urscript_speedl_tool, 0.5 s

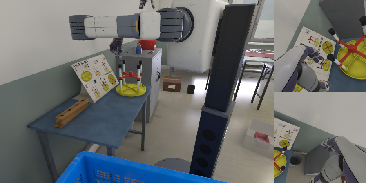R 70 -100 1303, 0 100 0, -78 0 63, 96, tips 15 -12 123, 21 106 124, 4 106 125, -13 107 122, -28 104 102. L -126 228 1087, 0 100 0, 36 0 -93, 60, tips 15 -9 124, 23 -84 125, 6 -85 125, -10 -40 63, -21 -39 59. Base. Camera 1273, 0 41 91, 100 -1 0

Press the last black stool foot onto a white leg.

speedl(in_tool([0.000, 0.000, 0.000, 0.00, 0.00, 0.00]), a=5) # right
rq_move(0) # right
set_thumb([0.000, 0.000, 0.000]) # right
set_index([0.000, 0.000, 0.000]) # right
set_middle([0.000, 0.000, 0.000]) # right
set_ring([0.000, 0.000, 0.000]) # right
set_little([0.000, 0.000, 0.000]) # right
speedl(in_tool([-0.034, 0.089, -0.033, 0.00, -0.01, 0.00]), a=5) # left
rq_move(96) # left
set_thumb([0.000, 0.000, 0.000]) # left
set_index([0.000, 0.000, 0.000]) # left
set_middle([0.000, 0.000, 0.000]) # left
set_ring([0.000, 0.000, 0.005]) # left
set_little([0.000, 0.000, 0.000]) # left
set_base([0.000, 0.000, 0.000])
